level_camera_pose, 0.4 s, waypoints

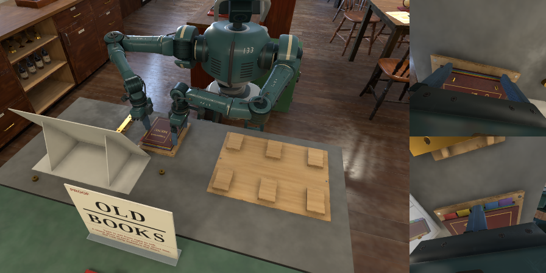R -246 787 933, 15 99 -4, 28 0 96, 0. L -102 787 890, -5 100 1, -29 -1 -96, 110. Base. Camera 820, 0 67 74, 100 -1 0
R438697483515599496528500596000 L475697472495600501471499404110 B500500500

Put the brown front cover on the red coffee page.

R437697484517599496528500596000 L476696472493600501472499404110
